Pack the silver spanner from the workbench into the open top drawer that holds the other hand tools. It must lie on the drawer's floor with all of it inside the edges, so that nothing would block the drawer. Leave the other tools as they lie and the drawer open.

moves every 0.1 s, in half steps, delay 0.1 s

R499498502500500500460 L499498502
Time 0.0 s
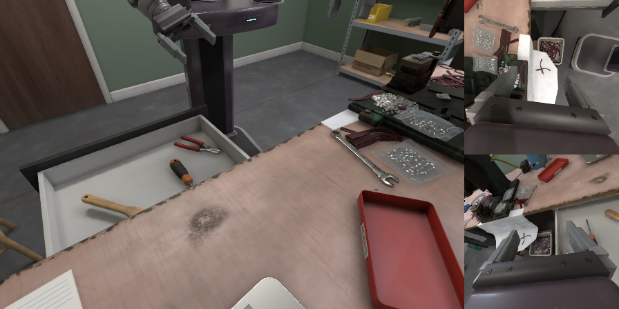C541 R479550416570548448432525432094e441455460 L577538439482594471454518587094e555443500

R509502496503498504460
R527506488506498506460e521492482 Le499500502
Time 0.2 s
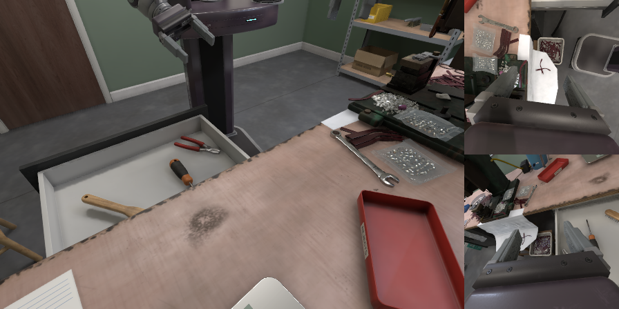C541 R479550416570548448432525432070e441455460 L577538439482594471454518587094e555443500

R550512476510496510477e539490476
R570518466515494518500e553492479
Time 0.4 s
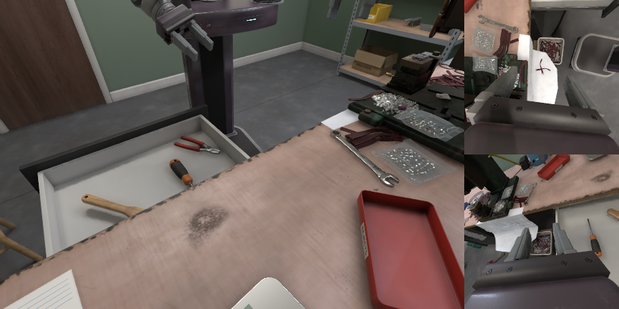C541 R482552414569552450432525432032e443455459 L577538439482594471454518587094e555443500

R583520459516492520500
R588522458516494520500
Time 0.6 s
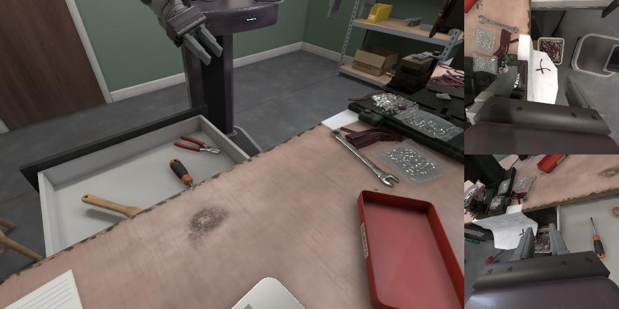C541 R488553411567558454432525431032e448454456 L577538439482594471454518587094e555442499

R589522456513498521500
R590520454511502522500
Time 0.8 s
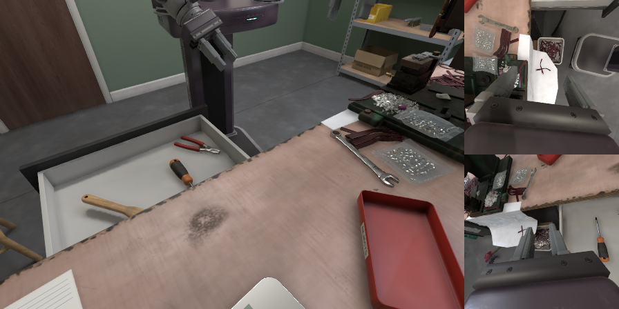C541 R500557405563567460431523431032e455454454 L578538439482594471454518587094e556442499

R588518453506504522500
R587518450502506522500
